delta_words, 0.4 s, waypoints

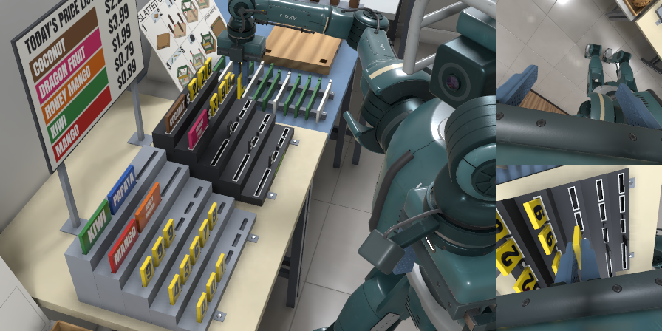R -8 821 1243, 0 100 0, 95 0 -32, 7. L 182 482 327, 0 100 0, -21 0 98, 110. Base. Camera 1025, 1 67 74, 100 -1 0

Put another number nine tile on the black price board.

R right 16 down 44 away 46 tipaway 0 close 7 L up 1 B500500500
